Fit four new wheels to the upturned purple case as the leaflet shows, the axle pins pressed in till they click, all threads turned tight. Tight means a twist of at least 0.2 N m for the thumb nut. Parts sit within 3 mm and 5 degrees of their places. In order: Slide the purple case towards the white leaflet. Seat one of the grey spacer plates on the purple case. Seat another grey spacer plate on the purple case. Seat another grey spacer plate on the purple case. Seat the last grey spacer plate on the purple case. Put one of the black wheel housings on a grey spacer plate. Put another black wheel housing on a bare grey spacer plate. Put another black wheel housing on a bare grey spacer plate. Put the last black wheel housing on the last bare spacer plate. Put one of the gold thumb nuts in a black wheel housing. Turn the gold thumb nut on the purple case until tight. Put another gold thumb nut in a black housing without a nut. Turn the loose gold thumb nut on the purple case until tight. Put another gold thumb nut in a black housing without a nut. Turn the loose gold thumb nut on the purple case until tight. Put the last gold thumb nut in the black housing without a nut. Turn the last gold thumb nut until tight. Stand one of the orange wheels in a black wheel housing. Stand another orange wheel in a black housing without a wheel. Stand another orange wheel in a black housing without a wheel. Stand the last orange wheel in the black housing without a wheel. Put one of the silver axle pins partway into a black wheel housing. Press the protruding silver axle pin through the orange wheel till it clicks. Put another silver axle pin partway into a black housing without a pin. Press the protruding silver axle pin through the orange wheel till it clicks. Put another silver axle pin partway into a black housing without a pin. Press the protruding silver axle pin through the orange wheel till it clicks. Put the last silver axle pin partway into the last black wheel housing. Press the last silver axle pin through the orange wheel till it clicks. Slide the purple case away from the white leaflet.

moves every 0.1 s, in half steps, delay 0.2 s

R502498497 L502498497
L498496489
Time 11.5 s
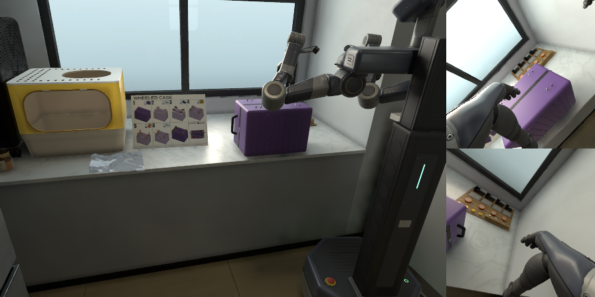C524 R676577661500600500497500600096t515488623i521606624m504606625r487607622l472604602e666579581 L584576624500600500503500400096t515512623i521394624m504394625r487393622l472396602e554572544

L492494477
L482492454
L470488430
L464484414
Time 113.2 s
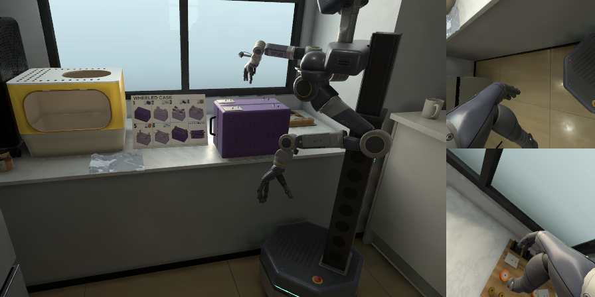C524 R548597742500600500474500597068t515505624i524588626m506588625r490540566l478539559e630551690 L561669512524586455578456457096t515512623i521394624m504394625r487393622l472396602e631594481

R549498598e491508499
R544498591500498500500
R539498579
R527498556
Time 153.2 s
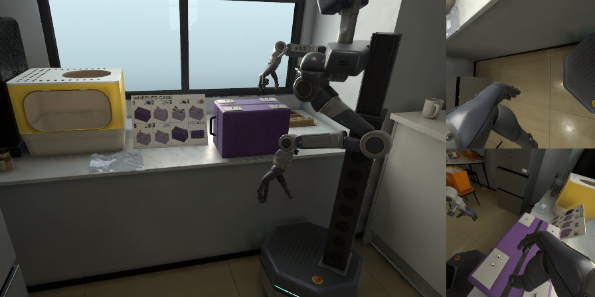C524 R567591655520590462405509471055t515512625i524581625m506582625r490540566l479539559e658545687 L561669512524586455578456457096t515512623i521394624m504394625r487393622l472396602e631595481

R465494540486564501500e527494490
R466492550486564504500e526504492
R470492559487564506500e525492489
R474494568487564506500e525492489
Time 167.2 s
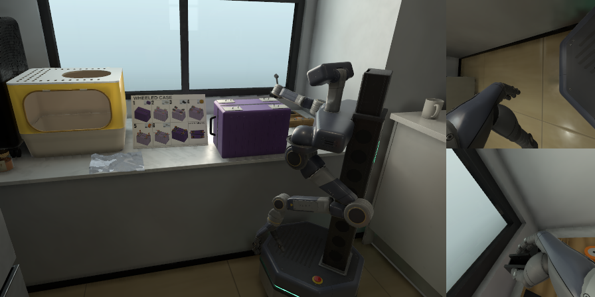C524 R600626793456540580588500548028t515525624i524567625m506567625r490542556l478541551e656624689 L561738512524586455578456457096t515512623i521394624m504394625r487393622l472396602e631664481

R488426410500450500500e586484465
R487432404500446500500e582488460
R485440403502444501500e573496459
R485444403502444501500e563500460
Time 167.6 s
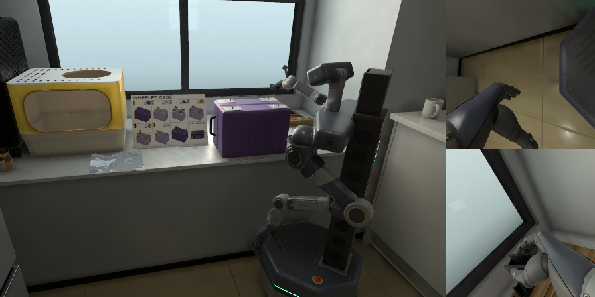C524 R597610773431541559565500576028t515525624i524567625m506567625r490542556l478541551e674621682 L561738512524586455578456457096t515512623i521394624m504394625r487393622l472396602e631664481

R484450402500444500500e551506465
R482454401500442500500e536518475
R482458401502442501500e524526484
R483462399502440501500e511528493 Le500498500
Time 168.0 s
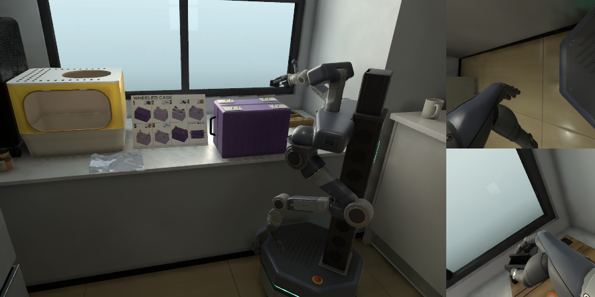C524 R592599748411541522524499597028t515525624i524567625m506567625r490542556l478541551e685622675 L561738512524586455578456457096t515512623i521394624m504394625r487393622l472396602e631664481

R481466398501440503500e501530503
R478468399501440503500e489526510
R478472399499440502500
R477474398500440500500
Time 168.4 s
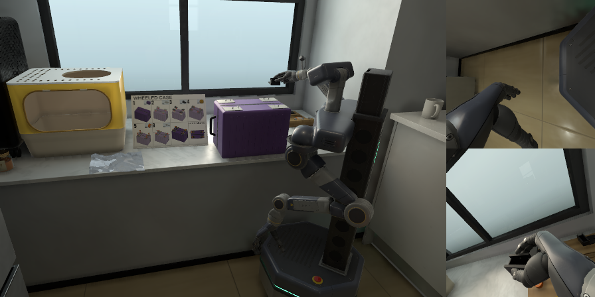C524 R589592728409540488486498599028t515525624i524567625m506567625r490542556l478541551e686627674 L561738512524586455578456457096t515512623i521394624m504394625r487393622l472396602e631664481

R477476398502440501500
R476478400499440502500e461506526
R474480399499440502500e456500527
R474482399499442502500e450500529
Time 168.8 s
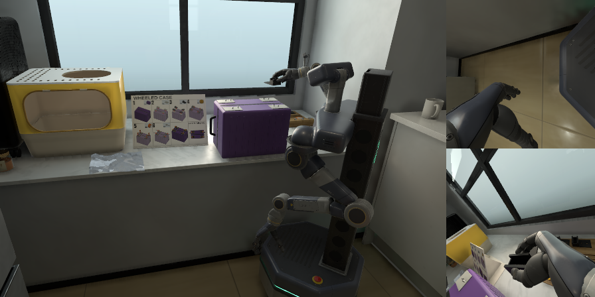C524 R584588705423540451445498584028t515525624i524567625m506567625r490542556l478541551e679630679 L561738512524586455578456457096t515512623i521394624m504394625r487393622l472396602e631664481

R473486400499442502500e446500529
R473486400499442502500e439498529
R472486398499442502500e435498527
R471490395499442502500e429496526
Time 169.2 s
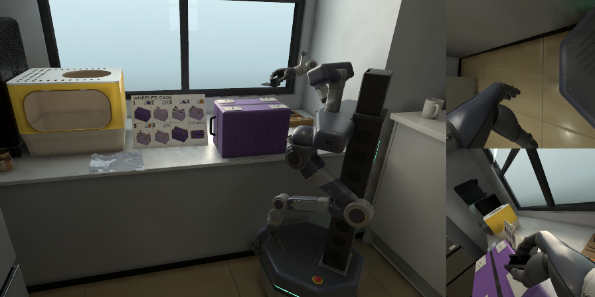C524 R580585682451540423415497553028t515525624i524567625m506567625r490542556l478541551e668629685 L561738512524586455578456457096t515512623i521394624m504394625r487393622l472396602e631664481

R472492393499442502500e424496522
R472494393500444500500e419496519
R473496396500446500500e410496514
R475498401500448500500e413496509
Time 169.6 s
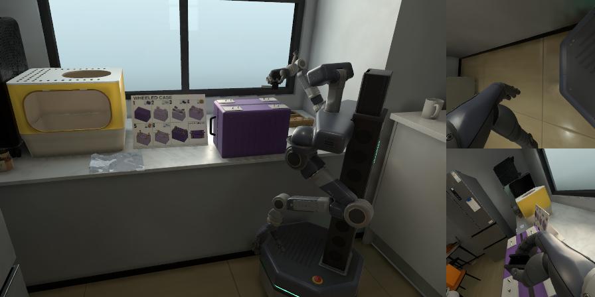C524 R575583658487540409401496512028t515525624i524567625m506567625r490542556l478541551e651628690 L561738512524586455578456457096t515512623i521394624m504394625r487393622l472396602e631664481

R479500418499456502500e424496504
R485502442499470502500e446498501
R493500468500484500500e470500499
R499500486
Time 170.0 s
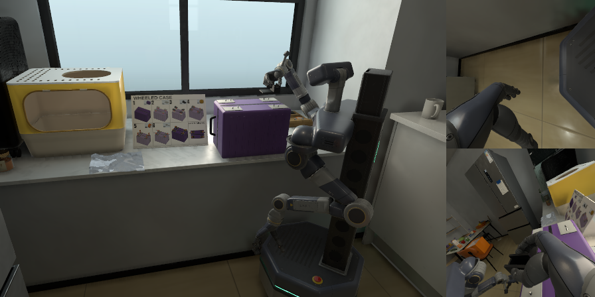C524 R571583641517539410402496480028t515525624i524567625m506567625r490542556l478541551e635628691 L561739512524586455578456457096t515512623i521394624m504394625r487393622l472396602e631664481

hold
hold
hold
hold
hold
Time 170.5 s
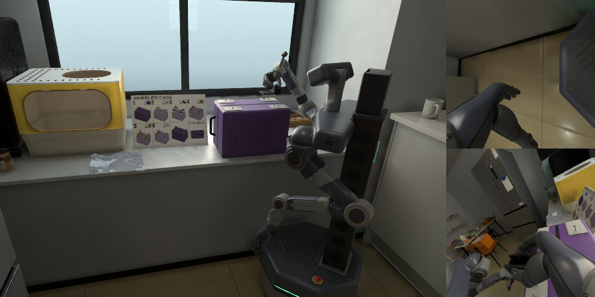C524 R571584639519539410403496478028t515525624i524567625m506567625r490542556l478541551e634628691 L561738512524586455578456457096t515512623i521394624m504394625r487393622l472396602e631664481

R503500499
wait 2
R501498498
hold
B497497500
B489488500
B479478500
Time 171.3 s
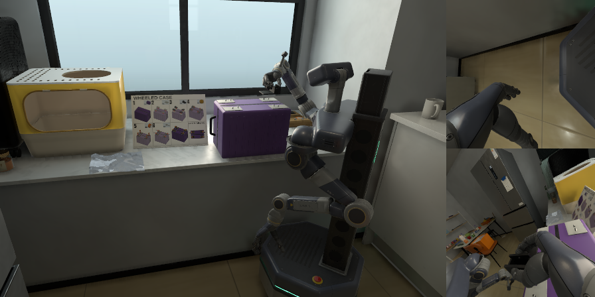C524 R571584639519539410403496478028t515525624i524567625m506567625r490542556l478541551e635628691 L561739512524586455578456457096t515512623i521394624m504394625r487393622l472396602e632664481

B475474501
B479478501
B489489500
hold
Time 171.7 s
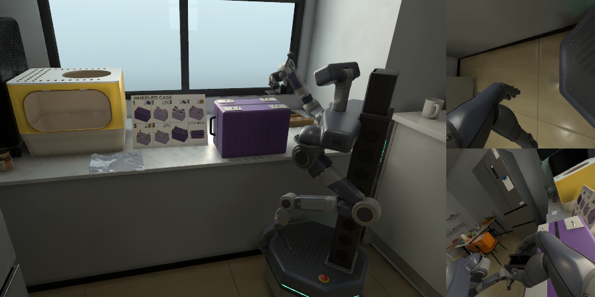C524 R586583643519539410403495477028t515525624i524567625m506567625r490542556l478541551e647628695 L575738516523586455579456457096t515512623i521394624m504394625r487393622l472396602e645664485

hold
hold
hold
hold
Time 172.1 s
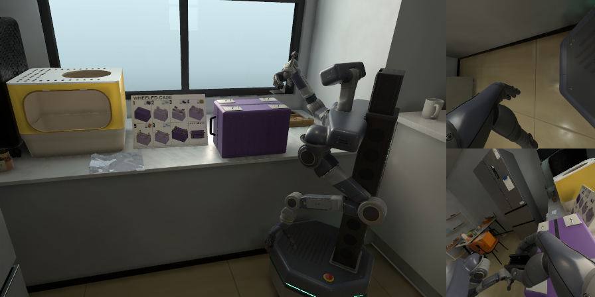C524 R585584643519539410403496477028t515525624i524567625m506567625r490542556l478541551e648628695 L575739516524586455578455457096t515512623i521394624m504394625r487393622l472396602e645664485

hold
hold
R501502498
R501508498
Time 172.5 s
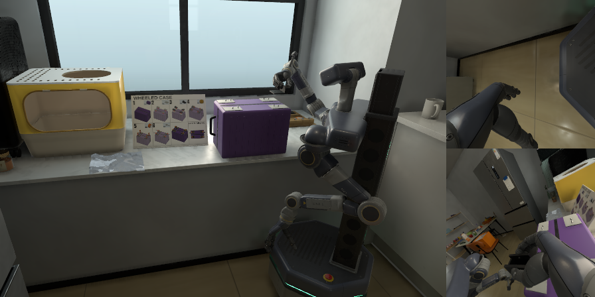C524 R585584643519539410403496478028t515525624i524567625m506567625r490542556l478541551e648628695 L575738516524586455578456457096t515512623i521394624m504394625r487393622l472396602e645664485

R501518498
R502528497502500501500
R502534497
R501532498
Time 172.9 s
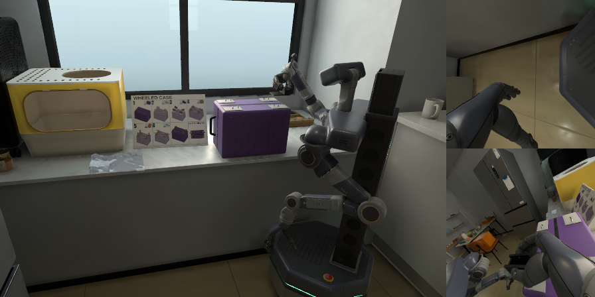C524 R585588643519540410403496477028t515525624i524567625m506567625r490542556l478541551e649631695 L575738516524586455578456457096t515512623i521394624m504394625r487393622l472396602e645664485

R501530498
R501528498
R501520498
R501510498e507504500
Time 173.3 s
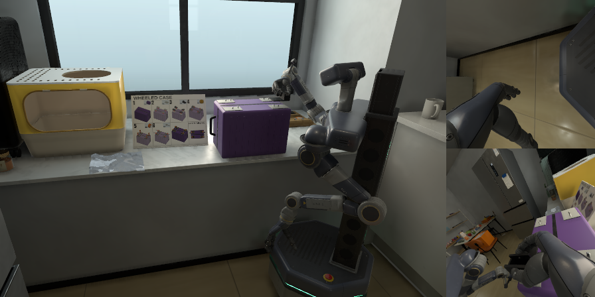C524 R585595643519540410403496478028t515525624i524567625m506567625r490542556l478541551e650637694 L575738516524586455578456457096t515512623i521394624m504394625r487393622l472396602e645664485

R501504498
hold
hold
hold
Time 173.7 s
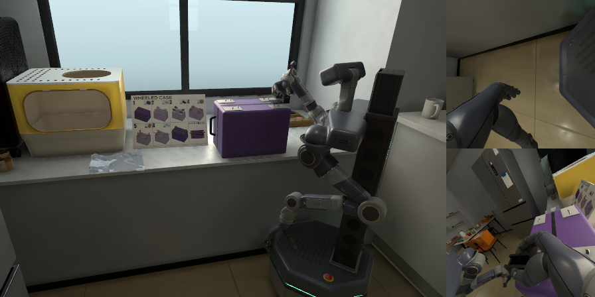C524 R585597643519540410403496477028t515525624i524567625m506567625r490542556l478541551e651638694 L575738516524586455578456457096t515512623i521394624m504394625r487393622l472396602e645664485

hold
R503502499
R503506499
R501508498
R502508497498500499500
hold
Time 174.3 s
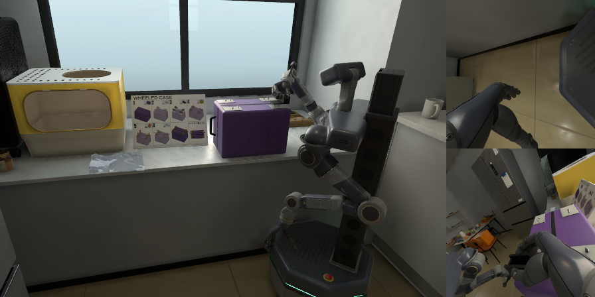C524 R585598643519540410403496477028t515525624i524567625m506567625r490542556l478541551e651639694 L575738516524586455578456457096t515512623i521394624m504394625r487393622l472396602e645664485

R501502498
R501502498
R501504498
hold
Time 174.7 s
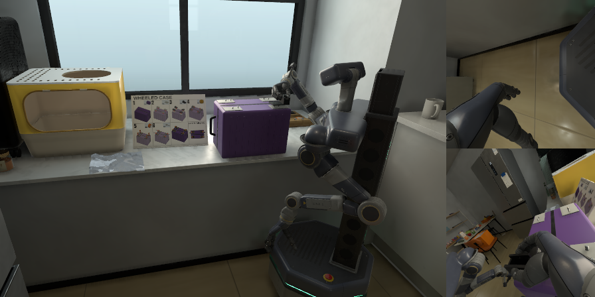C524 R585599643519539410403496478028t515525624i524567625m506567625r490542556l478541551e651640694 L575738516524586455578456457096t515512623i521394624m504394625r487393622l472396602e645664485

R501502498
hold
R501502498
hold
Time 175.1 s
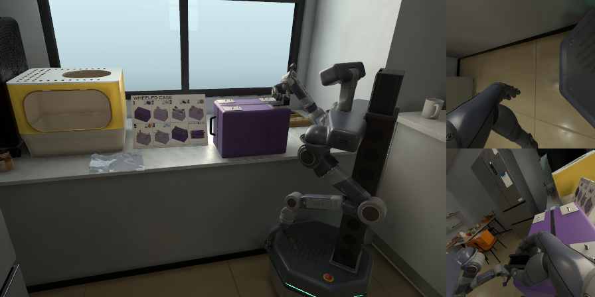C524 R585600643519539410403496477028t515525624i524567625m506567625r490542556l478541551e652641694 L575738516524586455578456457096t515512623i521394624m504394625r487393622l472396602e645664485

hold
hold
R501502498
R501506498
R501508498
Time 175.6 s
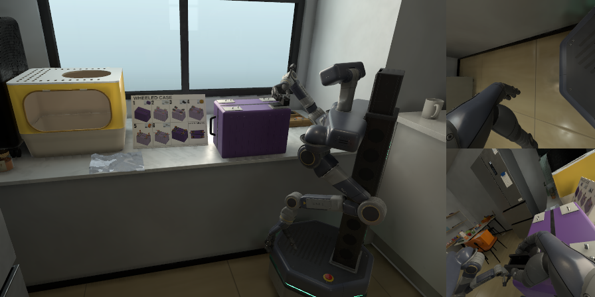C524 R585600643519539410403496477028t515525624i524567625m506567625r490542556l478541551e652641694 L575738516524586455578456457096t515512623i521394624m504394625r487393622l472396602e645664485

R501508498
R501506498
R502504497
hold
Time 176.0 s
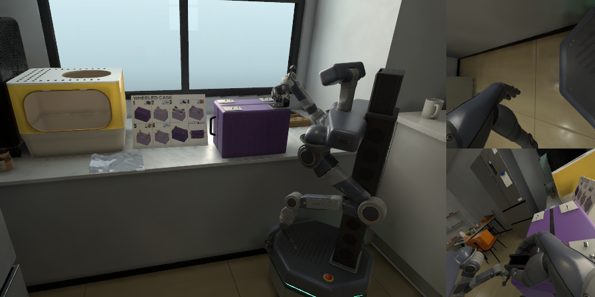C524 R585602643519539410403496478028t515525624i524567625m506567625r490542556l478541551e652643693 L575738516524586455578456457096t515512623i521394624m504394625r487393622l472396602e645664485

hold
Rt503521494i499489497m499490497r500501500
R501500498t501507499i500496499m500497499
Rt500499500i500501500m500501500r500499500
Rt500498500i499502500m500502500r500499500
R502496501t499497500i499503500m500503500
R501490503t500496500i500504500m500504500
R499478506t500489500i500511500m500511500r500499504l500499501
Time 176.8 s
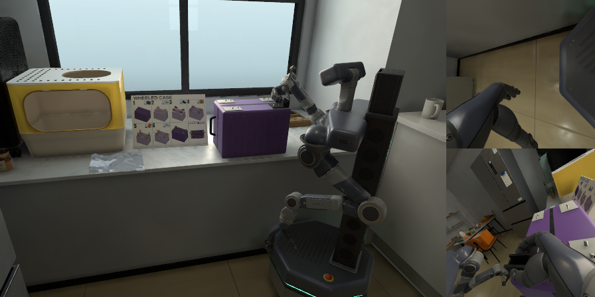C524 R585602643519539410403496477032t516522625i524570626m506569625r490542556l478541551e652643693 L575738516524586455578456457096t515512623i521394624m504394625r487393622l472396602e645664485

R497468510t500491500m500510500l500498505
R491460515500506500500r500499507l500499504e499462506
R482458522500514500500l500499503
R468468530502530501500m500501500r500500504l500500502
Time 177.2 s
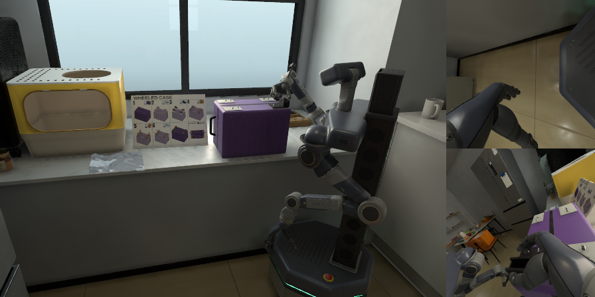C524 R585597645519539410403496478052t515513625i524580626m506580625r490540560l478540554e651637694 L575738516524586455578456457096t515512623i521394624m504394625r487393622l472396602e645664485

R454482538503546499500
R450492549503556499500r500500502l501500502
R450500561503560499500t500501500e555482498
R455504576503562499500l500500502
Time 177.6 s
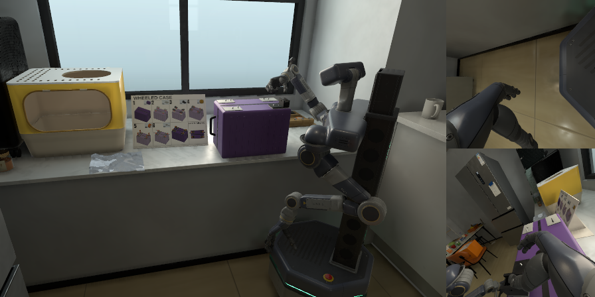C524 R575592653495540409400497504055t515512625i523581626m506581625r490540565l478540557e656632695 L575738516524586455578456457096t515512623i521394624m504394625r487393622l472396602e645664485

R461506589503564499500l500500502
R471506604504566498500
R481510614504566498500e555472489
R490512622502564497500e555472486
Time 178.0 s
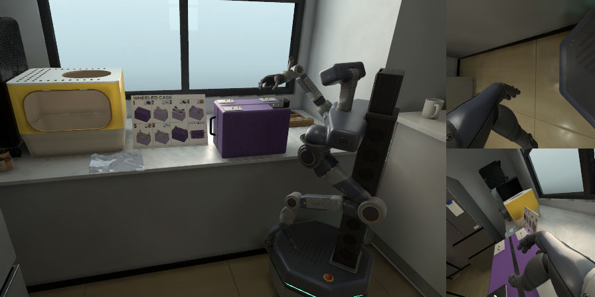C524 R564593671455542421412497548054t515512625i523581626m506581625r490540566l478539559e667627693 L575738516524586455578456457096t515512623i521394624m504394625r487393622l472396602e645664485

R501512624501562498500e549470485
R511514623501558498500e542468483
R519514621502556497500
R529516620502554497500
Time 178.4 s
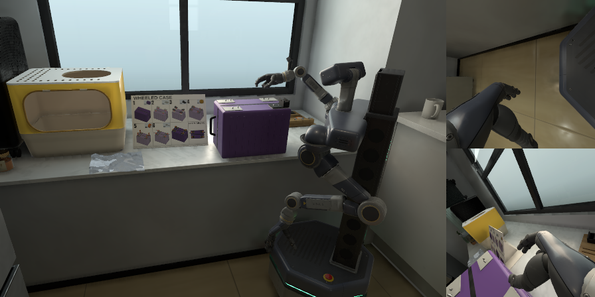C524 R562595699426544450443498582054t515512625i523581626m506581625r490540566l479539560e677621690 L575738516524586455579456457096t515512623i521394624m504394625r487393622l472396602e645664485

R535516618501554498500e524472486
R542518618499554497500e519470488
R547518616499552497500e513472489
R554522613499552497500e511476490
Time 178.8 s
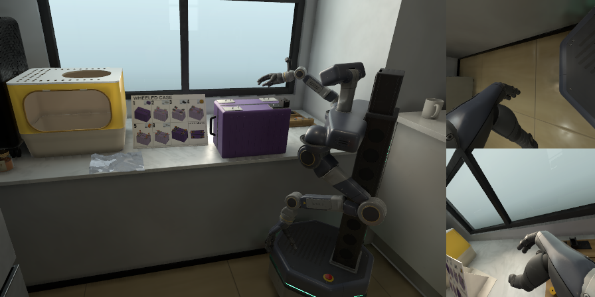C524 R569600730413547487485498599054t515512625i523581626m507581625r490540566l479539560e682615688 L575738516524586455578456457096t515512623i521394624m504394625r487393622l472396602e645664485

R558524611501550498500e500500500
R562526607499550497500e489508507
R564530603498550496500e487502506
R567530598499550497500e485494505
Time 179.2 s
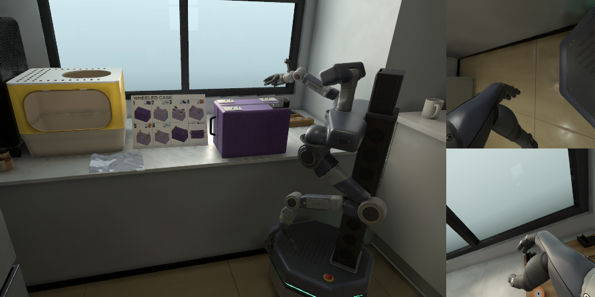C524 R580604753414548516517499599054t515512625i523581626m506581625r490540566l479539560e683614687 L575738516524586455579456457096t515512623i521394624m504394625r487393622l472396602e645664485

R571532596499550497500e483496506
R574538590499552497500e479500508
R576542587498552499500e472502511
R578548581498550499500e470508512
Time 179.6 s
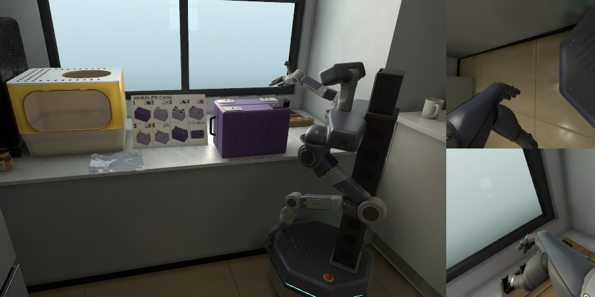C524 R595611776426550545552499586054t515512625i523581626m507581625r490540566l479539560e679613689 L575738516524586455579456457096t515512623i521394624m504394625r487393622l472396602e645664485

R576554575497548498500e460516516
R573564569497548498500e456520516
R570574562498548499500e451524515
R563584551498544499500e450532514
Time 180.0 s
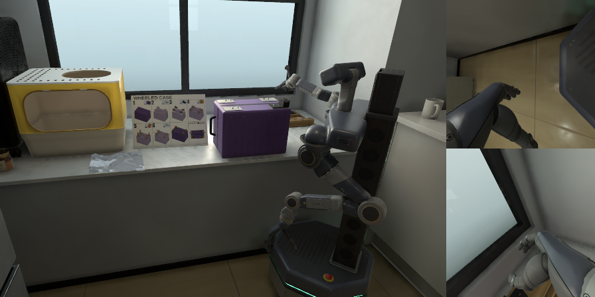C524 R613622795447552567579500562054t515512625i523581626m507581625r490540566l479539560e672616692 L575738516524586455579456457096t515512623i521394624m504394625r487393622l472396602e645664485

R553594543498538499500e445540514
R542604532498530499500e453546509
R530604520498522499500e458546508
R519582511500514500500
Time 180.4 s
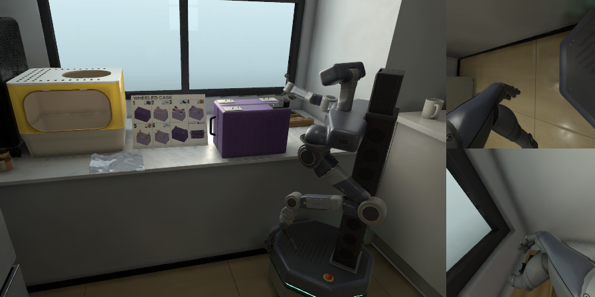C524 R627641807470553579593500536054t515512625i523581626m507581625r490540566l479539560e661624694 L575738516524586455579456457096t515512623i521394624m504394625r487393622l472396602e645664485

R510554503500508500500
R503526499
hold
hold
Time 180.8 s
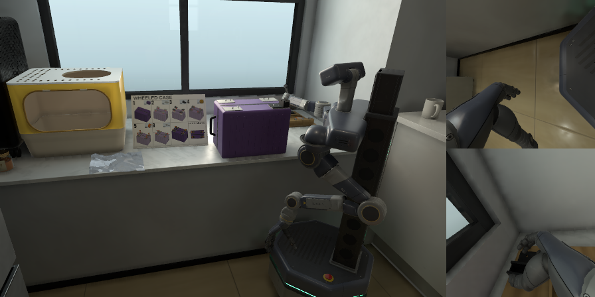C524 R631657810477553582596500527054t515512625i523581626m506581625r490540566l479539560e657630695 L575738516524586455579456457096t515512623i521394624m504394625r487393622l472396602e645664485

hold
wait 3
R500496496
hold
R501494498
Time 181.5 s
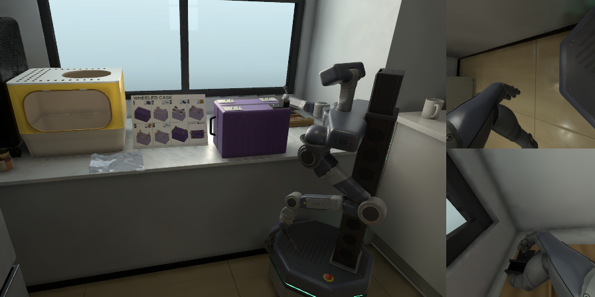C524 R630658810477553581596500527054t515512625i523581626m506581625r490540566l479539560e656630695 L575738516524586455578456457096t515512623i521394624m504394625r487393622l472396602e645664485

hold
hold
R500506500
R500514504
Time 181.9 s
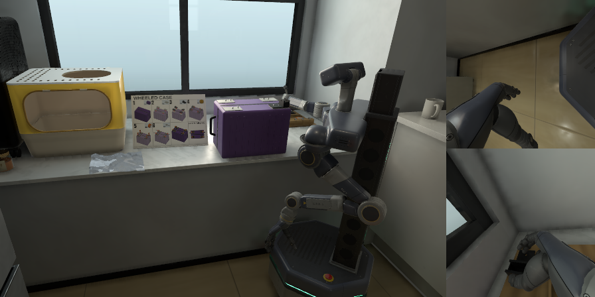C524 R630657810477553581596500527054t515512625i523581626m506581625r490540566l479539560e656630695 L575738516524586455578456457096t515512623i521394624m504394625r487393622l472396602e645664485

R497522510
R496526511
R497528510
R499522506
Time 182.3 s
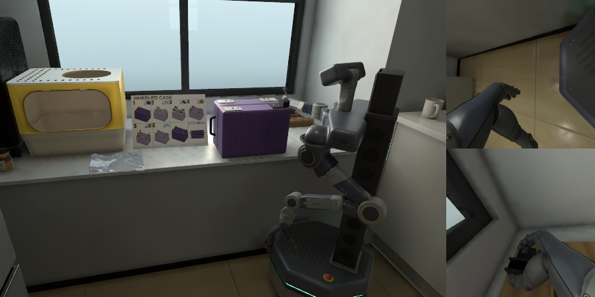C524 R629663812477553581596500527054t515512625i523581626m506581625r490540566l479539560e652633695 L575738516524586455578456457096t515512623i521394624m504394625r487393622l472396602e645664485

R500514504
R499510502
R500504500
hold
